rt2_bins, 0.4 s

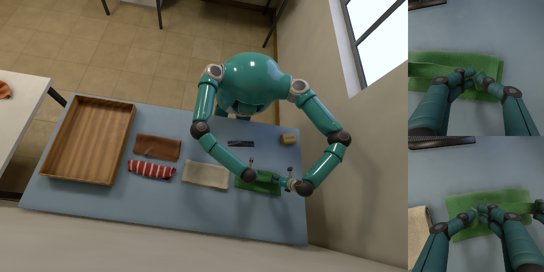R 506 59 89, -29 30 -91, 11 95 28, 0, tips 0 -8 143, 12 10 146, -12 9 145. L 522 219 92, -32 -8 -94, 2 100 -9, 0, tips 0 7 142, 12 -8 145, -12 -9 145. Base. Camera 757 -272 1117, -38 4 -92, -13 99 10

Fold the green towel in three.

0 140 128 114 133 136 125 255 128 128 128 128 128 128 128 128 128 140 128 114 121 136 131 255 128 128 128 128 128 128 128 128 128 128 128 128
